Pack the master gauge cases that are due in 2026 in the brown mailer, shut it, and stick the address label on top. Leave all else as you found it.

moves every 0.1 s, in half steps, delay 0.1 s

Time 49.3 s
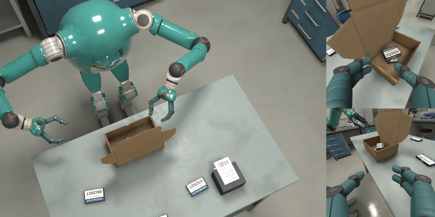C565 R392913413591542495493504400060t500455646i512532647m488532647e300909480 L503903432463562431413504550048t500538645i512472647m488473647e556902530

R554478433499494504500t500512500i500495500m500495500e539444422 L579480481500514503500t500498500i500504500m500503500
R550478438499496504500t500512500e543448427 L571482470500514503500t500498500i500501500m500501500
R549476439499498504500t500501500i500499500m500499500e552478432 L567484460500514503500t500498500i500501500m500501500
R548476441499498504500t500501500i500499500m500499500e565512431 L560484452502514501500t500499500i500499500m500499500
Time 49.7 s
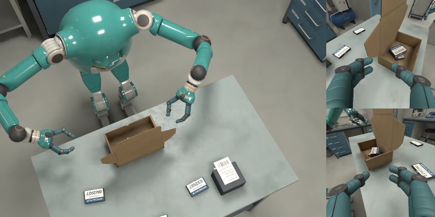C565 R403908398589545499498503400041t500468646i512526647m488526647e309898461 L521899427453561436419501559039t500531645i512475647m488475647e557900531

R554474436498496506500t500501500e584526425 L541486454502516501500t500499500i500501500m500500499
R561472430499496509500t500506499i500497499m500497499e603522420 L518494459502516501500t500498500i500499500m500499500
R569464426496498512500t500509498i500495499m500495499e615496421 L505496469500510500500
R572462426497498515500t500501500i500499500m500499500e615462431 L502500487500504500500
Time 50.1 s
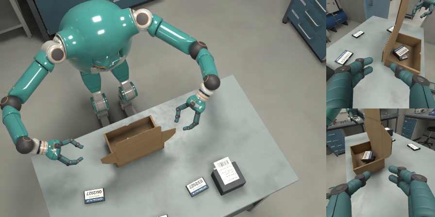C565 R415902383587550502501502400038t500470645i512525646m488525646e328902445 L528896418445560442427500569037t500529645i512475647m488475646e552896518

R569466444497496515500t500502500i500499500m500499500 Lt500499500
R560476469497494515500t500500501i500503501m500503501
R538486486497496510500
R515492493
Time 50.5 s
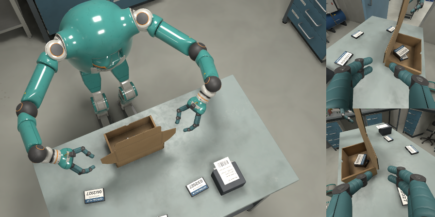C565 R429896373580559504504501400034t500473645i512524646m488524646e351893432 L528896417445560443428500569036t500528645i512474647m488474647e550895516

hold
R500500500
hold
hold
R512500504t500505500i500495500m500495500 L488498493t500495500i500505500m500505500
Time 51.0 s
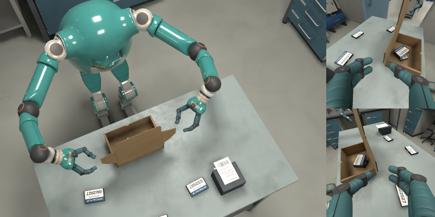C565 R430896372580560504504500400035t500473645i512526647m488526647e354892431 L528896417445560442428500569036t500528645i512474647m488474647e550895516

R525502506 L475498484
R533502509t500505500i500495500m500495500 L467498481t500495500i500505500m500505500
R535502513t500505500i500494500m500494500 L465500480t500495500i500505500m500505500
R535500516t500505500i500495500m500495500 L464500481t500495500i500505500m500505500
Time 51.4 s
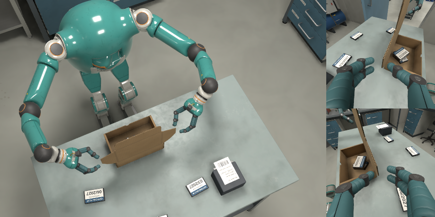C565 R435896373580560504504500400027t500478645i512521647m488521647e355892431 L523895414445560442428500569028t500523645i512478647m488478647e549895514

R534500518t500505500i500494500m500494500 L463500483t500495500i500505500m500505500
R529500514t500505500i500494500m500494500 L468500486t500495500i500505500m500505500
R523500509t500505500i500494500m500494500 L475500489t500495500i500505500m500505500
R512500507t500505500i500494500m500494500 L488500493t500495500i500505500m500505500
